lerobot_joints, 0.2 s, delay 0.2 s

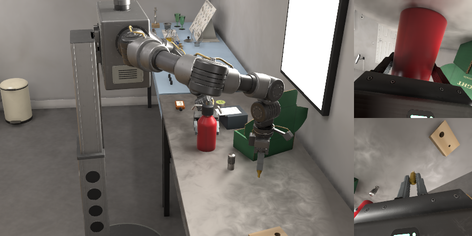R joints 98 68 -116 93 -72 2 -40, 454 -545 209, 0 -1 -100, -43 -90 1, 17. L joints 47 24 -95 79 -16 31 35, 405 -47 88, -19 -95 -26, 98 -20 0, 85. Torso joints 921. Base. Camera -110 -1783 1026, 19 88 -43, 98 -21 1
{"right_j1.pos": 98.1, "right_j2.pos": 67.9, "right_j3.pos": -115.7, "right_j4.pos": 92.6, "right_j5.pos": -71.9, "right_j6.pos": 1.6, "right_j7.pos": -40.3, "right_grip.pos": 15, "left_j1.pos": 47.4, "left_j2.pos": 23.6, "left_j3.pos": -95.2, "left_j4.pos": 79.3, "left_j5.pos": -16.0, "left_j6.pos": 30.5, "left_j7.pos": 35.3, "left_grip.pos": 78, "t1.pos": 920.5, "forward.pos": 0.0, "left.pos": 0.0, "turn_left.pos": 0.0}

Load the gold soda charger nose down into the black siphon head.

{"right_j1.pos": 104.7, "right_j2.pos": 60.3, "right_j3.pos": -116.8, "right_j4.pos": 112.8, "right_j5.pos": -74.6, "right_j6.pos": 1.6, "right_j7.pos": -26.8, "right_grip.pos": 0, "left_j1.pos": 47.5, "left_j2.pos": 23.7, "left_j3.pos": -95.1, "left_j4.pos": 79.7, "left_j5.pos": -16.0, "left_j6.pos": 30.1, "left_j7.pos": 35.5, "left_grip.pos": 65, "t1.pos": 917.9, "forward.pos": -0.1, "left.pos": 0.0, "turn_left.pos": 0.0}
